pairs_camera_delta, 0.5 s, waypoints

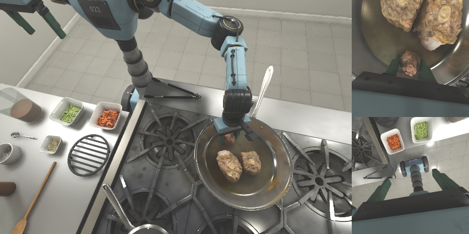R -404 -264 494, 8 43 90, -96 -21 19, 110. L 205 83 631, 13 62 78, -96 26 -4, 49. Camera 666, -8 -43 -90

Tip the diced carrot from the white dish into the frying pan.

L: grip=+21
